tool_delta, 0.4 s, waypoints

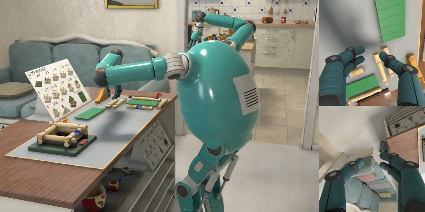R 224 384 2378, -13 95 27, -67 12 -73, 32, tips 0 -25 145, 12 24 147, -12 24 147. L -271 560 1977, -15 98 9, -77 -18 61, 30, tips 0 24 146, 12 -23 147, -12 -23 147. Base. Camera 669, 0 30 95, 100 1 0

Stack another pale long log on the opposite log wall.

R500500500500500500499t500500500i500500500m500500500 L370545548494504457500t500500500i500500500m500500500 B500500500
